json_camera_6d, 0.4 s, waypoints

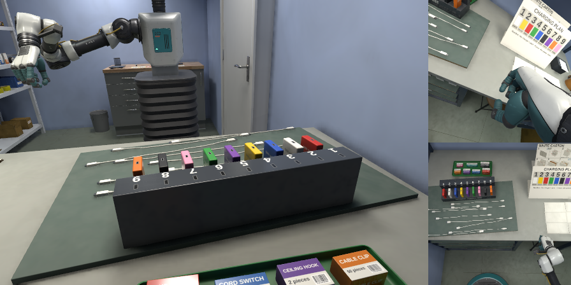R -582 -186 850, 16 88 45, 8 44 -90, 8, tips 17 31 106, 18 64 108, 6 43 74, -10 40 66, -22 39 60. Base. Camera 347, -2 -92 -39
{"arm": {"position": [-0.582, -0.186, 0.850], "rotation": [0.984, -0.176, 0.001, 0.079, 0.439, -0.895], "gripper": 0.008, "thumb": [0.017, 0.031, 0.106], "index": [0.018, 0.064, 0.108], "middle": [0.006, 0.043, 0.074], "ring": [-0.010, 0.040, 0.066], "little": [-0.022, 0.039, 0.060]}, "base": [0.000, 0.000, 0.000]}

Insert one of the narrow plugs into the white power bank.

{"arm": {"position": [-0.547, -0.203, 0.836], "rotation": [0.982, -0.174, -0.075, 0.000, 0.395, -0.919], "gripper": 0.008, "thumb": [0.017, 0.031, 0.106], "index": [0.018, 0.063, 0.108], "middle": [0.006, 0.043, 0.075], "ring": [-0.010, 0.040, 0.067], "little": [-0.021, 0.038, 0.059]}, "base": [0.000, 0.000, 0.000]}
